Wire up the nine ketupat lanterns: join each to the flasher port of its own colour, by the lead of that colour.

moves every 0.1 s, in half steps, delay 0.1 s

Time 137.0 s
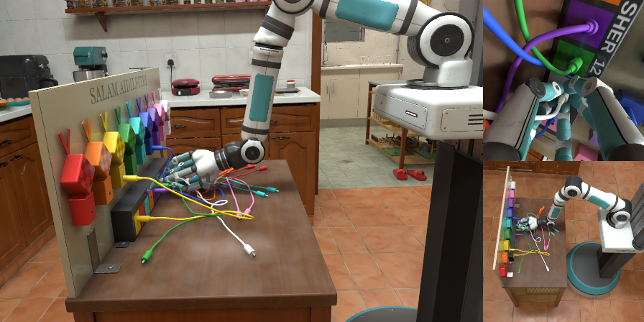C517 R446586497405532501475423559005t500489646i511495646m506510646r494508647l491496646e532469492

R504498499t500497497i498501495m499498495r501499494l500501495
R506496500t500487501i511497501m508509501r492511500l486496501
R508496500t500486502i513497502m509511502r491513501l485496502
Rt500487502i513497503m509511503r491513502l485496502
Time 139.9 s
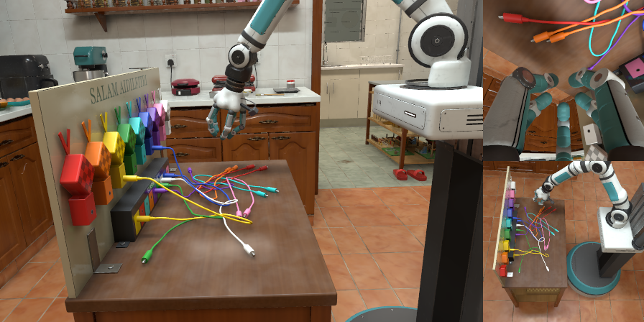C517 R482564545474595517404473507033t500476647i523492647m514520647r486520646l477493646e564430501

R508564539489480457500
R506560519491486471500
R504546507495492485500
R502528499498496492500
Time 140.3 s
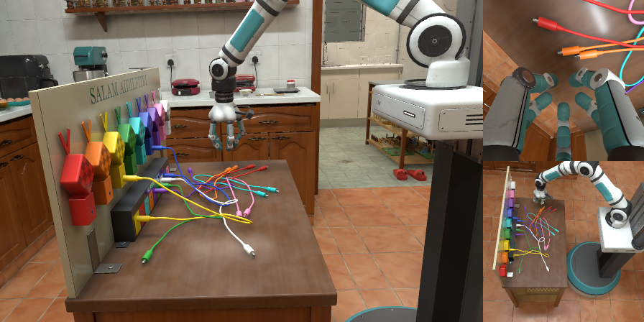C517 R484577553500600509400500496033t500476647i523492647m514520647r486520646l477493646e552446510

R501516498
hold
R502500499
hold
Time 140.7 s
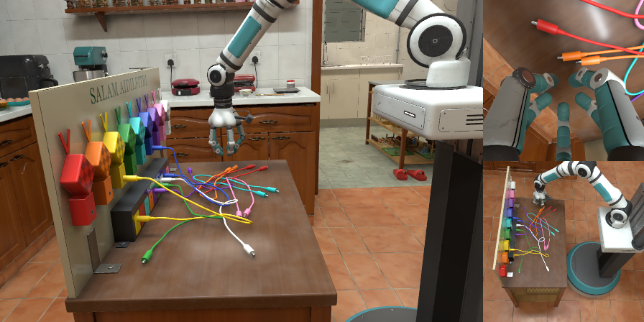C517 R484581553502600508400502495033t500476647i523492647m514520647r486520646l477493646e550450512

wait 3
R501498498
hold
hold
R503500497501500498500
R510504491505502490500
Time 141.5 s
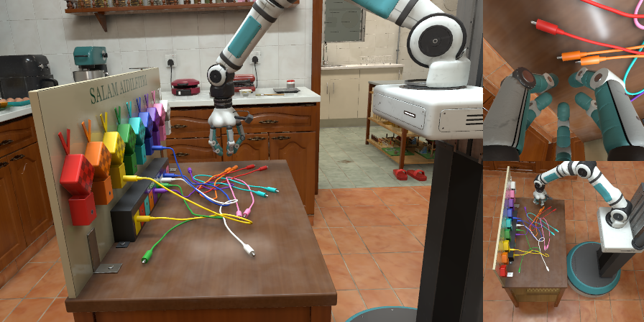C517 R484581553502600508400502495033t500476647i523492647m514520647r486520646l477493646e550450511

R516510483509502483500
R516510478513500479500
R516510478514500479500
R519510480514502479500
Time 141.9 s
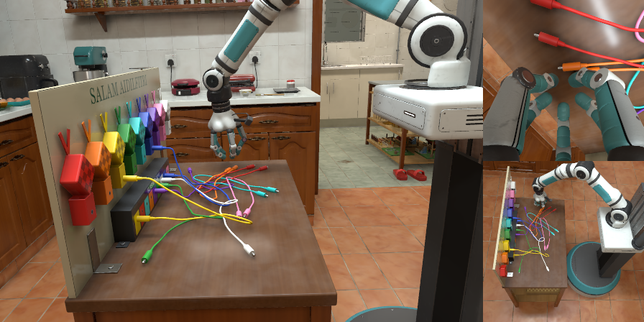C517 R487583550513598514401514496033t500476647i523492647m514520647r486520646l477493646e547452509

R519512480514502479500
R517512480514500477500
R517512480513500479500
R510516486509500487500
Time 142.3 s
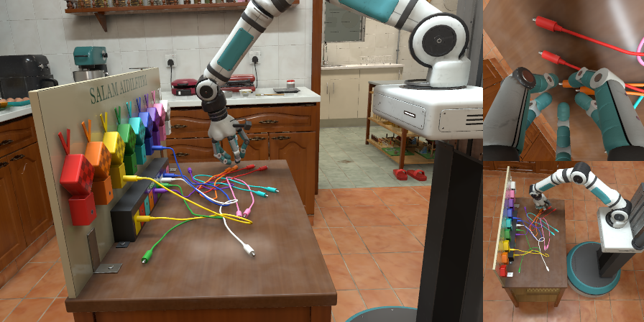C517 R491585546529593524405530499033t500476647i523492647m514520647r486520646l477493646e542456504

R505518496
R502514501
R502508501
R507504508
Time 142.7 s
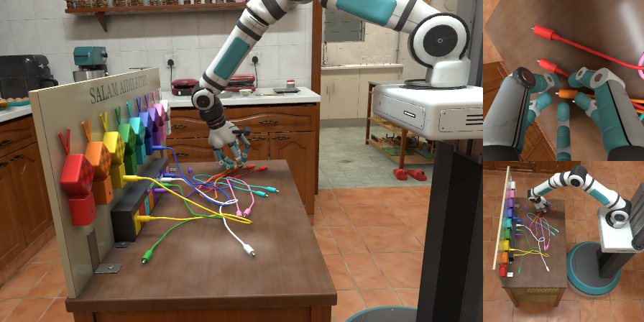C517 R492589544534590528407536500032t500476647i523492647m514519646r486520646l477493646e539460503

R512502517
R515502529m502503502
R517502537
R517502535m502504503
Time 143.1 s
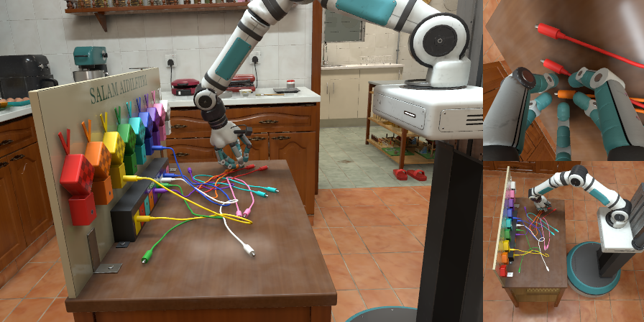C517 R494589547534590528406535500031t500476647i523492647m513517645r486520646l477493646e540460505

R514498525m502505503
R508488514m503506503
R504476507500502500500m503506503
R497474505495504510500m502505502
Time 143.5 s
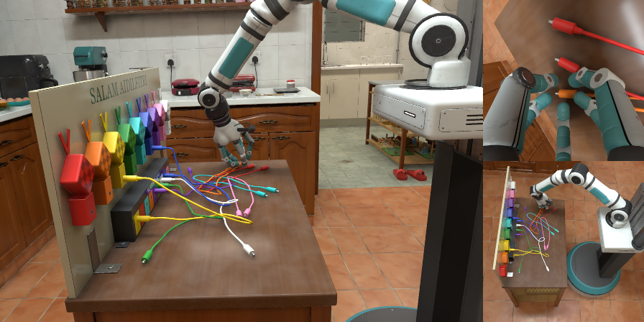C517 R496588553534590527406535500033t500476647i523492647m515519647r486520646l477493646e541459507

R494480508491506519500m499499499
R491484511488508522500
R491486511488510522500m498497498
R488484510488510522500
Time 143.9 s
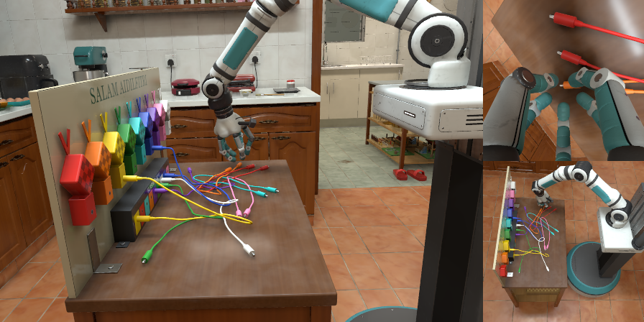C517 R494584554525595521403525502034t500476647i523492647m515522647r486520646l477493646e545454509

R490486509488510522500
R490486509489508524500
R492486509488508522500
R495490506
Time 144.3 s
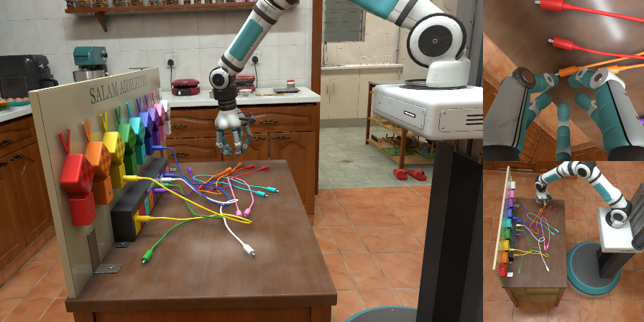C517 R491582556509599511401508508033t500476647i523492647m514520646r486520646l477493646e550450513

R499496502497502505500
hold
hold
R508506493504498499500
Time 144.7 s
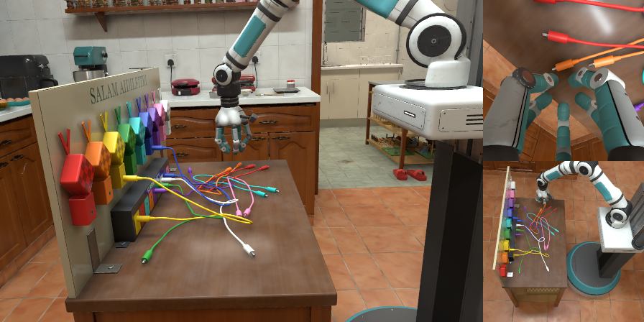C517 R490581557504600508401503510033t500476647i523492647m514520646r486520646l477493646e552448514

R513516488506494498500
R514528483508494498500
R514532483510494497500
R512532486
